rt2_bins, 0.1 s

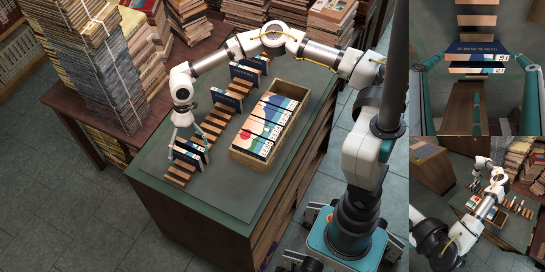R 654 146 116, 0 29 -96, -87 48 15, 157, tips 0 -89 200, 74 45 200, -68 39 202. Base. Camera -18 717 1397, 40 -42 -81, -84 -52 -15

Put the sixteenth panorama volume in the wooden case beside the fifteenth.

0 128 128 142 128 128 128 54 128 128 128 129 129 127 128 128 128 128 128 128
